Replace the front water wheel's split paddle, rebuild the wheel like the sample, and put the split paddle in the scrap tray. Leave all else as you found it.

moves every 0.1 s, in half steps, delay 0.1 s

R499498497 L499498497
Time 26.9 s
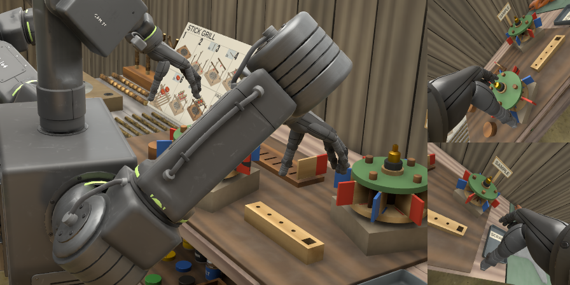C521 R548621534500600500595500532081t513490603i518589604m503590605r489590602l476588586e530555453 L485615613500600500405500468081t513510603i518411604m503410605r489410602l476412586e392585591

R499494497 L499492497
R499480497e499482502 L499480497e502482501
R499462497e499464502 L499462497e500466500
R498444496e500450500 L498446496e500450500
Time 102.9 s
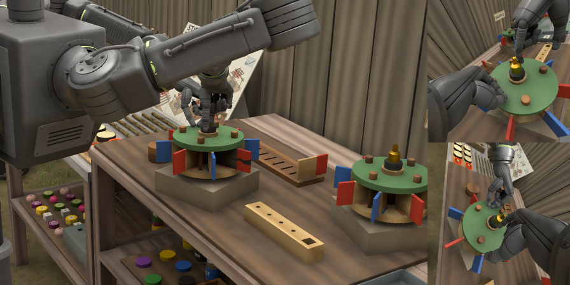C521 R505630617498599488519512597041t512502604i513575606m505536562r492534555l482533550e533557536 L497641643502591458400501498000t517467603i514455603m506463560r492466554l482467548e405581683

R486500536500518500500
R474500529500518500500i500501499e486486548
R466500520500518500500
R463500509500518500500
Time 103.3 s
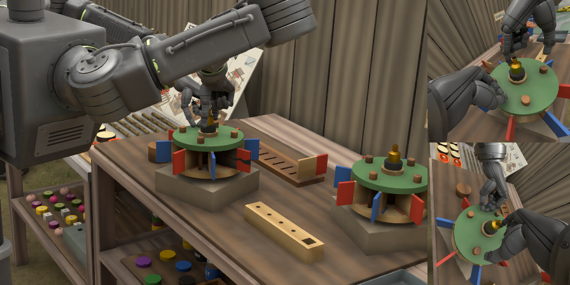C521 R504630623497599488530512594042t512502604i511578605m505536562r492534555l482533550e532557543 L497641643502591458400501498000t517468603i514455603m506463560r492466554l482467548e405581683

R463500497500518500500
R469500487500518500500i502495501
R474500478500518500500i501493501
R485500473500518500500i500492501
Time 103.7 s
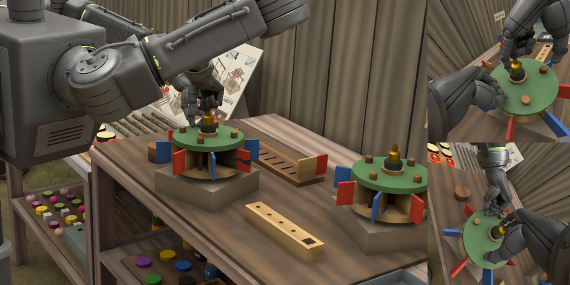C521 R498630624495599489541512590044t513502604i513582604m505536562r492534555l482533550e530554549 L497641643502591458400501498000t517468603i514455603m506463560r492466554l482467548e405581683

R497500468500520500500i499491501
R511500472500520500500
R521502475500520500500i498495501
R529502489500520500500i498500500
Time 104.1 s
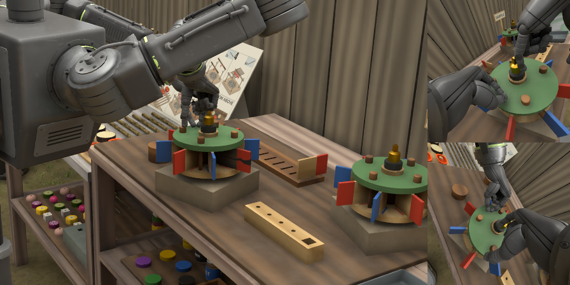C521 R497630619494599490552512585040t513502604i514573605m505536562r492534555l482533550e530554547 L497641643502591458400501498000t517467603i514454603m506463560r492466554l482467548e405581683

R532500505500520500500i499503500
R525502521504518498500i499504499
R515504534507518495500i500503500e489498535
R511508550511518488500
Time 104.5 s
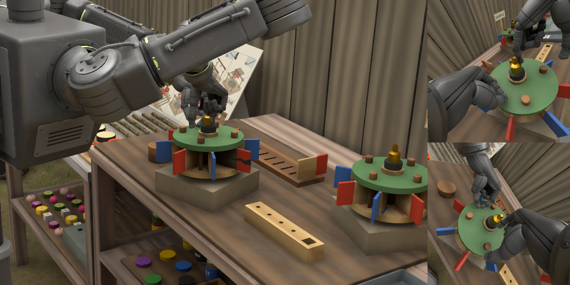C521 R501630619493599491560511579041t512502604i512575605m505536562r492534555l482533550e531555547 L497641643502591458400501498000t517467603i514455603m506463560r492466554l482467548e405581683

R511512562515518486500
R509510549513512489500
hold
R501502505504502498500
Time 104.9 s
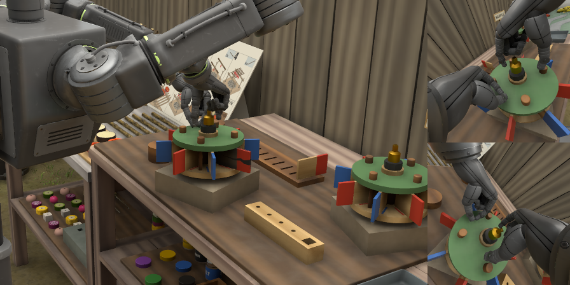C521 R503632628499600499569501573041t512502604i512576606m505536562r492534555l482533550e528555556 L497641643502591458400501498000t517467603i514455603m506463560r492466554l482467548e405581683

R500500500
hold
R500500500500502500500t500503500i500499500
R500500500500512500500t500505500i500496500
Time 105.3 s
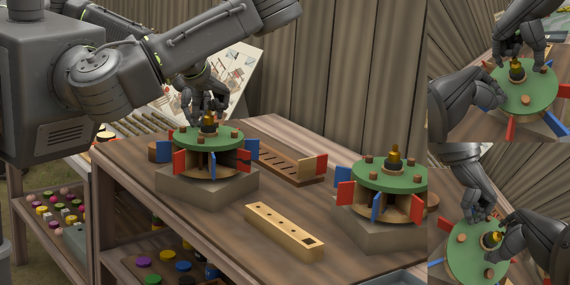C521 R504632629500600500569499572041t512502604i512576606m505536562r492534555l482533550e528556557 L497641643502591458400501498000t517467603i514455603m506463560r492466554l482467548e405581683

R500500500500522500500t500505500
R500500500500530500500t500504500i500496500e482488527
R503500499500532500500t500504500i500496500
R503500499500524500500i500496500
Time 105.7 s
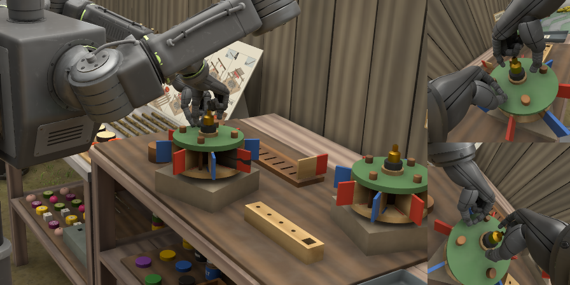C521 R504632629500600501576499565035t512507604i512572606m505536562r492534555l482533550e527555559 L497641643502591458400501498000t517467603i514455603m506463560r492466554l482467548e405581683

Rt500504500i500496500
Rt500504500i500496500
Rt500504500i500495500
Rt500504500i500495500
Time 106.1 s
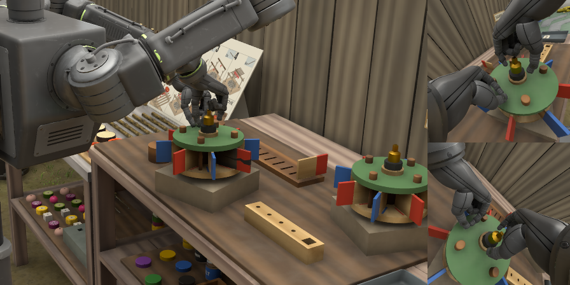C521 R504632629500600500583499556027t512512604i513567606m505536562r492534555l482533550e525554562 L497641643502591458400501498000t517467603i514455603m506463560r492466554l482467548e405581683

Rt500504500i500494500
Rt500504500i500494500
Rt500504500i500494500
Rt500504500i500494500
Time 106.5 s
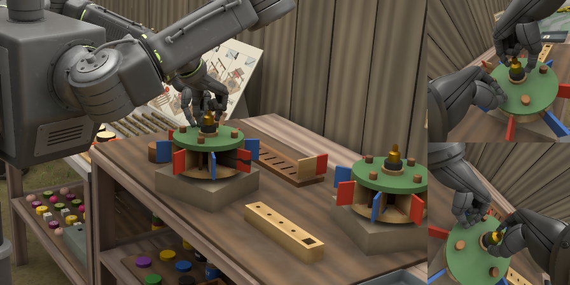C521 R504632629500600500583499556020t513516604i513561606m505536562r492534555l482533550e525554562 L497641643502591458400501498000t517467603i514455603m506463560r492466554l482467548e405581683

Rt500504500i500493500
Rt500504500i500494500
R500500500500494500500t500504500i500498499
R500500500500456500500t500504500i500499499e513498469
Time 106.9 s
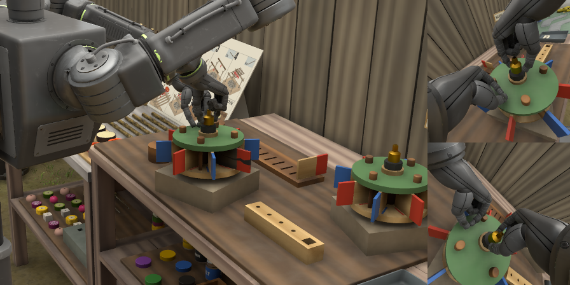C521 R504632629500600500583499556013t513521604i512555606m505536562r492534555l482533550e525554562 L497641643502591458400501498000t517467603i514455603m506463560r492466554l482467548e405581683

R498502499497414501500t500504500
R499500497497384501500t500501500i500498500e535506414
R499500497500374500500t501513496i503484495m500500499r500500499l500500499e529506417
R501500498502382501500t502526489i506470487m500500497r500500497l500500498
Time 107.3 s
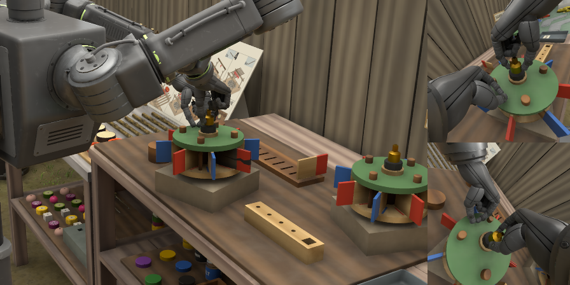C521 R504632629500600499554501584011t513523605i512556606m505536562r492534555l482533550e529554553 L497641643502591458400501498000t517467603i514455603m506463560r492466554l482467548e405581683

R501500498502394501500t504535482i508463479
R500500500502406501500m500500497l501500498e508510477
R501498503502410501500i508463479m500500497r500500498l501500498e528558475
R501498503500410500500t503532484r500500498e541606480
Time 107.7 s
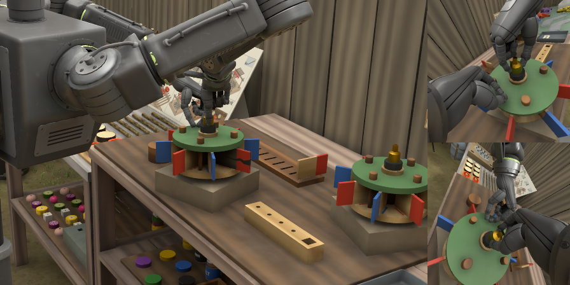C521 R504633629501600499491501600007t513526604i512555605m505537559r492534553l482533548e531554545 L497641643502591458400501498000t517468603i514455603m506463560r492466554l482467548e405581683

R500500500500402500500t504533483m500500497r500500498l500500498
R500500500500388500500
R498500499501376503500m500500498r500500498l500500498
R498498499501368503500t503533483m500500498r500500498e492562574
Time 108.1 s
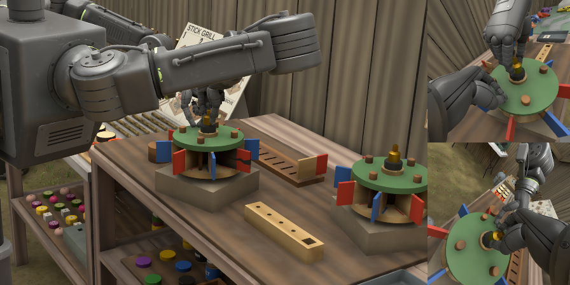C521 R504632629502600499439502579007t513526604i513554605m505537556r492534550l483533545e537571543 L497641643502591458400501498000t517468603i514455603m506463560r492466554l482467548e404581683

R498498499501384503500
R498498499502424501500e485508554
R498498499500464500500m500501499r499501499l500501499
hold
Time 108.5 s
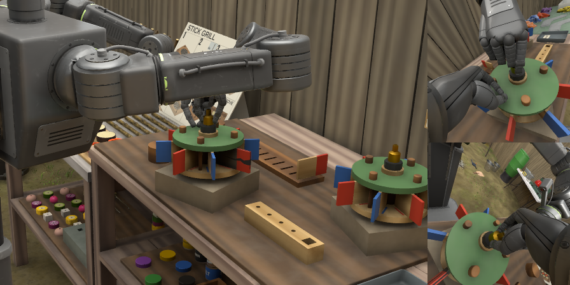C521 R504632629500600500403500523007t513526604i513554605m506537554r492533549l483533544e535580554 L497641643502591458400501498000t517468603i514455603m506463560r492466554l482467548e405581683

Rt504530485i507467482m500501499
Rt505533483i508464479r500501499l500501499
Rt502522491i504476490
Rt500504499i500496499r500500501l500499500
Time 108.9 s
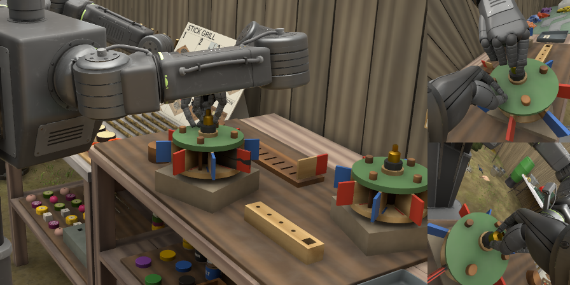C521 R504632629500600500402500518008t512525604i513554605m506538553r491534548l482534543e535580555 L497641643502591458400501498000t517468603i514455603m506463560r492466554l482467548e405581683

R499496497t500499500i499501500r500499501l500499501
Rt501499500i498502500
R501498498500516500500t501499500i499502500
R502500501500558500500t501499500i500502500
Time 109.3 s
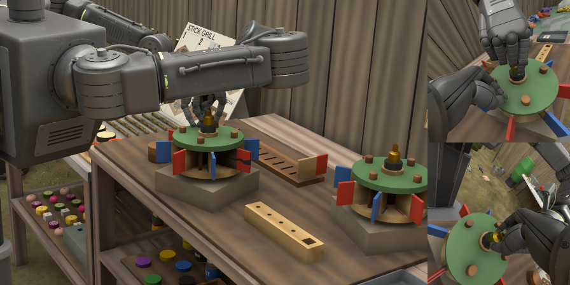C521 R504632629500600500402500518012t511523604i513556606m506538553r492534548l482533544e535579555 L497641643502591458400501498000t517468603i514455603m506463560r492466554l482467548e405581683

R502500501500598500500t501495500i500505500m500499503r500500501l501500501e514468436
R501500498500622500500t501496500m500500505r500500503l501499502
R499500497502624501500i500502500m500500505r500499503l500499504
R498500499502614501500m500500505r500500505e482400467
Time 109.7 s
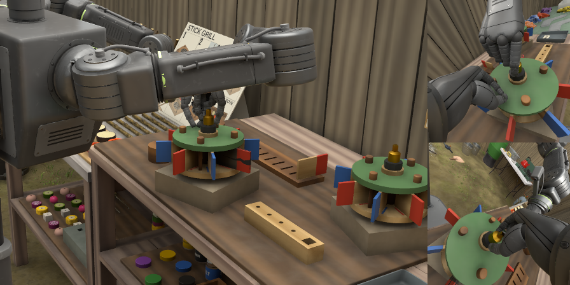C521 R504632629501600499420502560017t512519604i513560606m506537555r492534550l482533545e537575546 L497641643502591458400501498000t517468603i514455603m506463560r492466554l482467548e405581683

R497498501502602501500m500499504l500500502e467388497
R498498499502596501500i500499500m500499504l501500501e469416510
R497500498502598501500m500500502r500500502l501500501e487468506
R498500499502602501500m500500502l500500501
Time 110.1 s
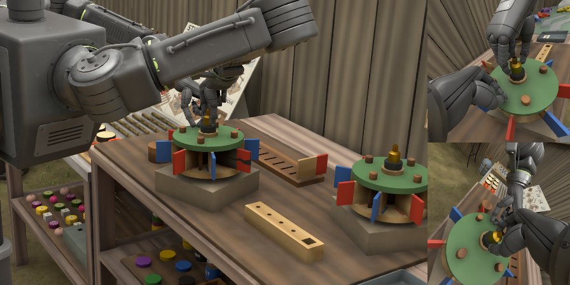C521 R504632629501600499473501596018t513518604i513561606m506536561r492534554l482532548e533558543 L497641643502591458400501498000t517467603i514455603m506463560r492466554l482467548e405581683

R501500503503612499500t500501500l500500501
R501500505503622499500m499500502l500500501
R500500504503628499500e471492587
R501500503501626498500e446462603
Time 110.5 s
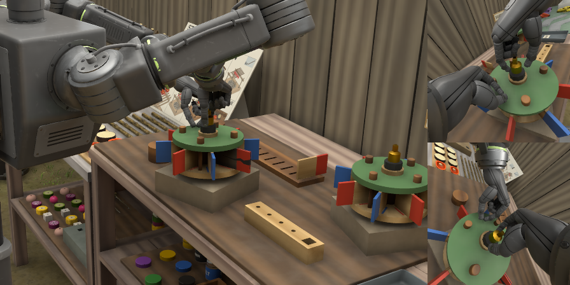C521 R504632629500600499536501593017t513519604i513560606m505536563r492533555l482532549e532558548 L497641643502591458400501498000t517468603i514455603m506463560r492466554l482467548e405581683

R500498500501594498500m500500499e446456582
R500498500499552497500
hold
hold
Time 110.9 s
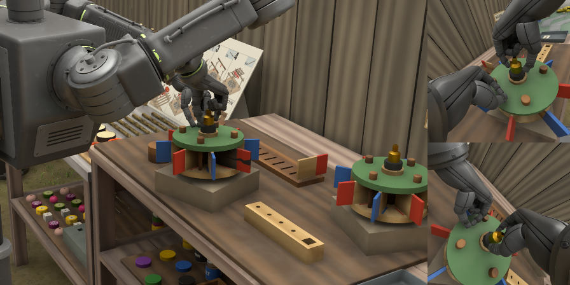C521 R504632629500600501582500558017t513519604i513560606m505537562r492533556l482532549e524553561 L497641643502591458400501498000t517467603i514455603m506463560r492466554l482467548e405581683

hold
Rt500502500i500496500
Rt500504500i500494500
Rt500504500i500494499
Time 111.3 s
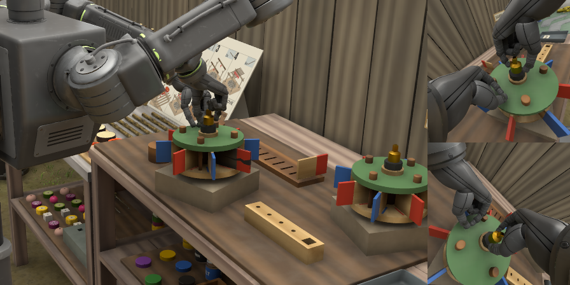C521 R504632629500600500583500556016t513519604i513559606m505537562r492533556l482532549e524552562 L497641643502591458400501498000t517467603i514455603m506463560r492466554l482467548e405581683

Rt500504500i500493499
Rt500504500i500498499
Rt500503499i501495499
Rt501514496i502484495m500500499r500501498l500501499
Rt502523491i504474489m500500497r500500497l501500498
Rt503527489i506471487
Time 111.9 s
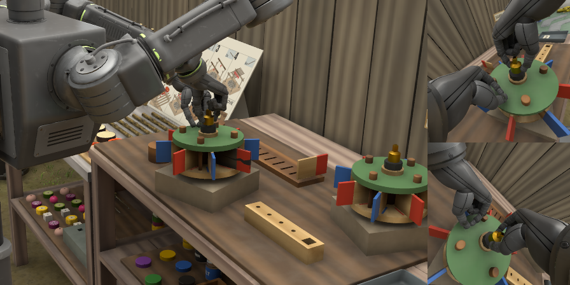C521 R504632629500600500583500556009t513524604i513555605m505537562r492534555l482533549e524553562 L497641643502591458400501498000t517467603i514455603m506463560r492466554l482467548e405581683

Rt503527488i505471486m500500497r500500498l501500498
Rm500500497r500500498l501500498
Ri505472487r500500498
R499498497500496500500m500500497r500500498l500500498
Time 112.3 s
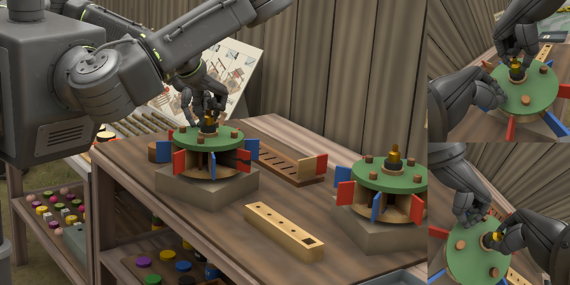C521 R504632629500600500583500556008t513525604i513554605m505537557r492534552l483533546e524553562 L497641643502591458400501498000t517467603i514455603m506463560r492466554l482467548e405581683

R499498497500462500500
R500498500500418500500t503526489m500500498r500500498l500500498e531506437
R501498498499386502500i505471486m500500498r500500498l500501499
R499500497499374502500
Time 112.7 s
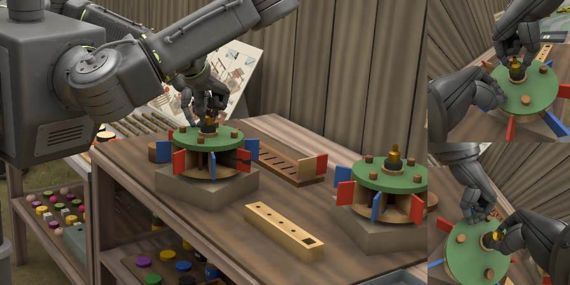C521 R504632629500600500564500577008t513525604i513554605m505537555r492534550l482533544e526553558 L497641643502591458400501498000t517467603i514455603m506463560r492466554l482467548e405581683

R499500497500380500500e527518428
R499500497502388501500m500501499r500501499l500501499
R500500500502398501500e514522471
R500498500502402501500e528564475
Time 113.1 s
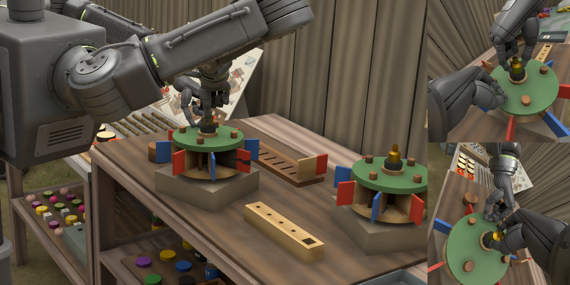C521 R504632629501600499498501600008t513526604i513554605m505537553r492534548l482534543e531555545 L497641643502591458400501498000t517468603i514455603m506463560r492466554l482467548e404581683

R502498501501404503500e540606479
R501500498499398502500r499501499l500501500
R501500498499386502500
R498500499499374502500
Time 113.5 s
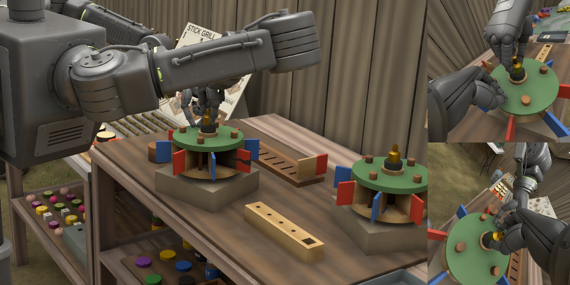C521 R504632629501600499443501582008t513526604i513554605m505538553r492535548l482535543e536569542 L497641643502591458400501498000t517468603i514455603m506463560r492466554l482467548e404581683

R498498499501368503500e489554579
R498498499501390503500
R498498499502432501500
hold
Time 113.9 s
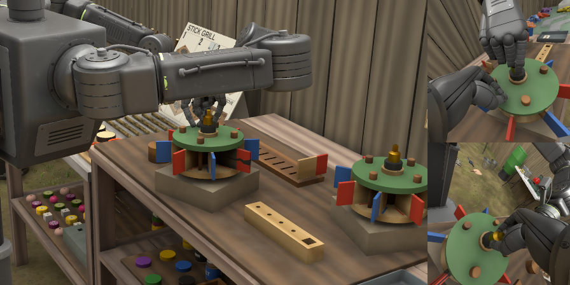C521 R504632629500600500403500525008t513525604i513554605m505538553r491535547l482535543e536580552 L497641643502591458400501498000t517468603i514455603m506463560r492466554l482467548e405581683

hold
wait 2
Rt501514496i502485495
R501496498t500501500i500500501
Rt500499500i500501500
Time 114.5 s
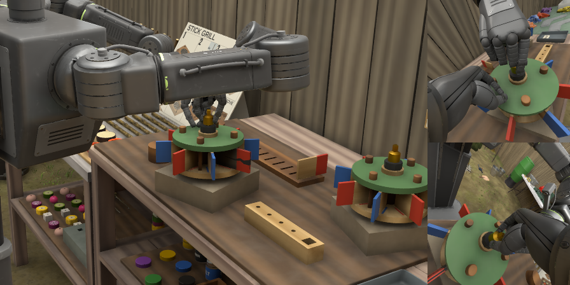C521 R504632629500600500402500519008t513525604i513554605m505538553r491535547l482535543e535580555 L497641643502591458400501498000t517468603i514455603m506463560r492466554l482467548e405581683

R501498498500508500500t500499500i500501500
R500500500500544500500t500499499i500501499e507482472
R500500500498586499500t500498499i500502499
R500500500500616500500t500496500i500504500m500499503r500500502l500498502
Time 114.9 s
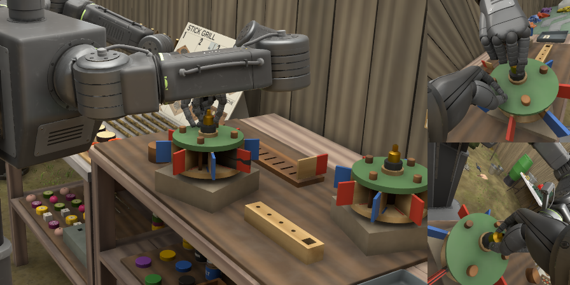C521 R504632629500600500403500526012t513522604i512556606m505538553r491535547l482535543e536580553 L497641643502591458400501498000t517468603i514455603m506463560r492466554l482467548e405581683

R499498497502626501500i500504500m500499506r500499503l500499502e502434436
R500498500503620499500i500502500m500498506r501498504l500498505
R498498499502608501500m500500505r500499505l500500503
R496500500502600501500m500500504e473414503
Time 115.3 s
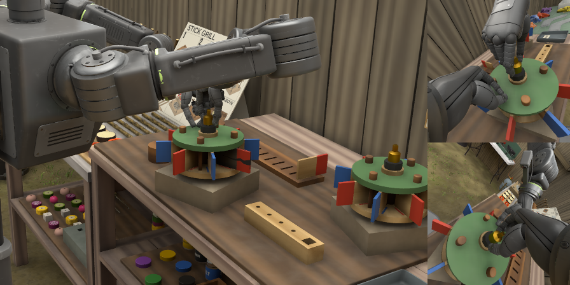C521 R504632629501600499443502582017t513519604i512560605m505536558r492534550l482534545e536569543 L497641643502591458400501498000t517468603i514455603m506463560r492466554l482467548e404581683

R497500498501598503500m500501503r500501503l501500501e487464506
R497500501502600501500i500499500r500500502l500500501
R501500503503608499500l500500501
R502500504503620499500m500500502l500500501
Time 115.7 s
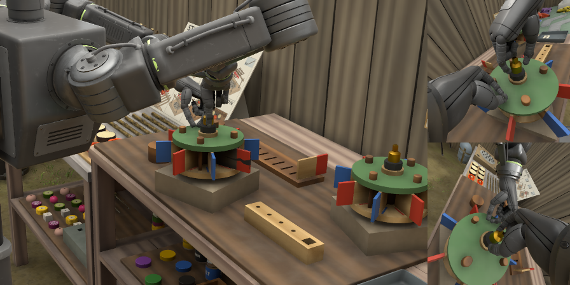C521 R504632629500600498499502600018t512518604i512561605m505537561r492534554l482533548e533559543 L497641643502591458400501498000t517468603i514455603m506463560r492466554l482467548e405581683

R501500503503628499500e474492582
R501500503501632498500e450464603
R499498502502602497500l501500501e445454591
R500498500500560496500
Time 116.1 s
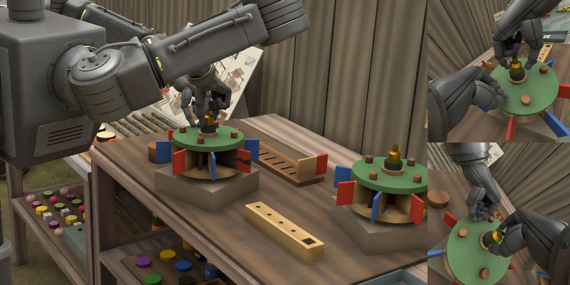C521 R504632629499600500572501569018t512518604i513560605m505536563r492534555l482533549e527555559 L497641643502591458400501498000t517468603i514455603m506463560r492466554l482467548e405581683

hold
R501500498l500499501
Rm500500499
Rt500501500i500499500
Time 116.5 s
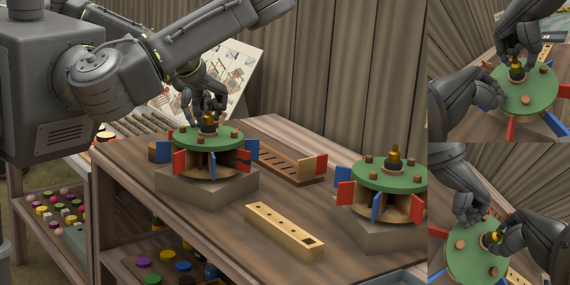C521 R504632629501600500583499556018t512518604i513560605m505536563r492534555l482533550e525554562 L497641643502591458400501498000t517468603i514455603m506463560r492466554l482467548e405581683

Rt500505500i500495500
hold
Rt500504500i500495500
Rt500504500i500499500
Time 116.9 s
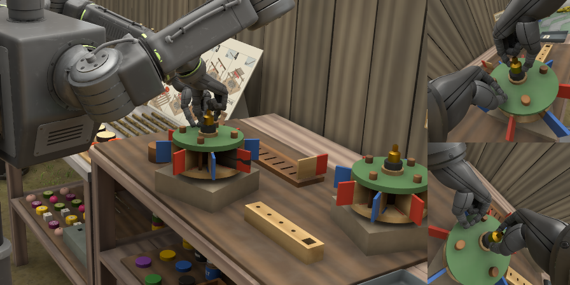C521 R504632629501600500583499556012t513522604i513557605m505536562r492534555l482533550e525554562 L497641643502591458400501498000t517468603i514455603m506463560r492466554l482467548e405581683

hold
Rt500501499i500496499
Rt501511497i502485496m500500499r500500499l500500498
Rt502522492i504475490m500500497r500500497l501500498
Rt503527489i506471487
Ri503472487m500500497l501501498
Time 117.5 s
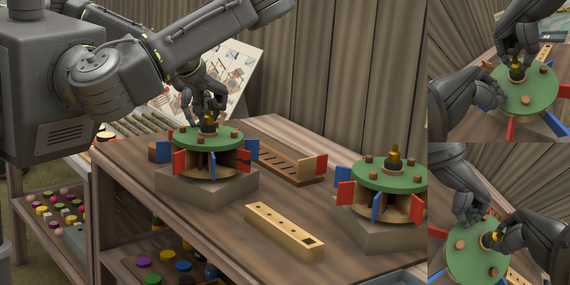C521 R504632629501600500583499556007t511525604i518554605m505536560r492534554l482533549e525554562 L497641643502591458400501498000t517468603i514455603m506463560r492466554l482467548e405581683

Rt507526489m500500497r500500498l501500498
Rr500500498
Rm500500497r500500498l500500498
Rr500500498l500500498
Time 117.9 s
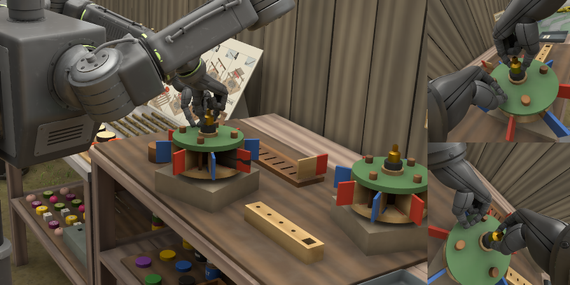C521 R504632629501600500583499556007t512525604i513554605m505537557r492533551l483533546e525554562 L497641643502591458400501498000t517468603i514455603m506463560r492466554l482467548e405581683

R500500500499468502500
R500500500499426502500m500500498r500500498l500500498e528506440
R501500498499390502500
R499500497500374500500e532506412
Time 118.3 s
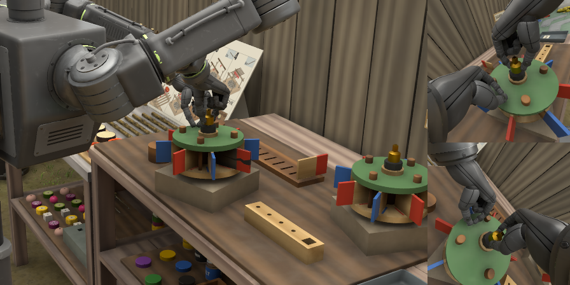C521 R504632629500600499566500575007t513525604i513554605m505537554r492533549l482533544e527554558 L497641643502591458400501498000t517468603i514455603m506463560r492466554l482467548e405581683

R498500499500378500500m500501499r500501499l500501499
R498500499500390500500
R498500499501400503500e506502473
R500500500501406503500
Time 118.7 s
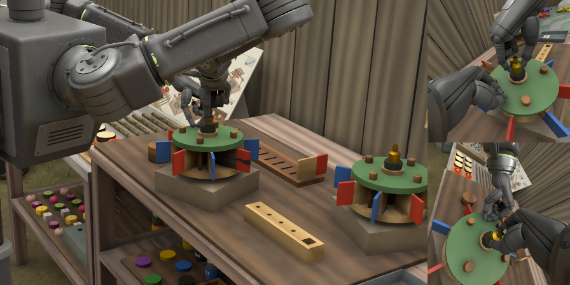C521 R504632629501600499502501600008t514526604i513554605m505537553r492534548l482534543e531555546 L497641643502591458400501498000t517468603i514455603m506463560r492466554l482467548e404581683

R502500501502408501500r500501499l500501500
R500500500502404501500
R498500499499392502500
R498500499499378502500e514596540
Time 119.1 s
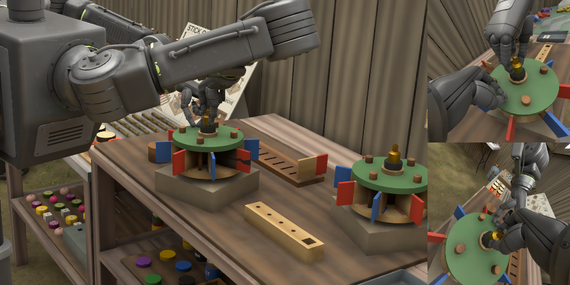C521 R504632629501600500448501586008t515526604i513554605m505537553r492535547l482535543e535563542 L497641643502591458400501498000t517468603i514455603m506463560r492466554l482467548e405581683

R498500499499370502500t501525489r499501500
R498498499501378503500
R498498499501416503500
hold
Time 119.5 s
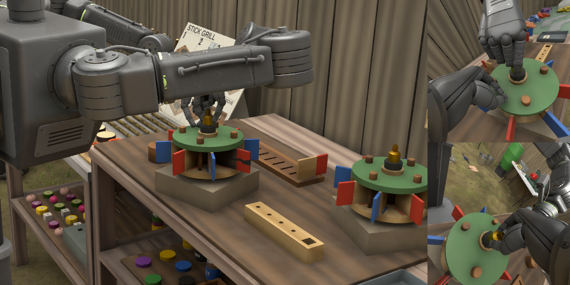C521 R504632629500600500403500525008t514526604i513554605m505537553r491536547l482535543e535580554 L497641643502591458400501498000t517468603i514455603m506463560r492466554l482467548e405581683

R499500497500486500500
hold
R499498497
Rt501519493i503480492
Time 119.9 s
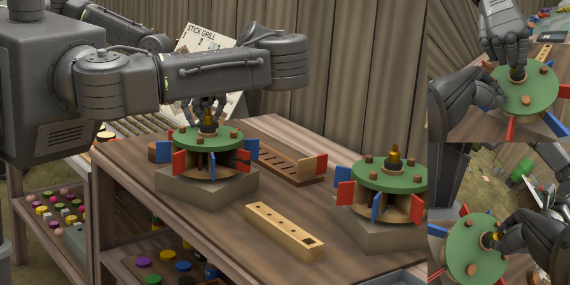C521 R504632629499600500402499518008t514525604i513554605m505537553r491536547l482535543e535580555 L497641643502591458400501498000t517468603i514455603m506463560r492466554l482467548e404581683

Rt500506499i501494499
R499496497t500499500i500501500
Ri500501500e499490502
R501498498501512498500t501499500i500502500
R500500500501548498500t501499500i500502500
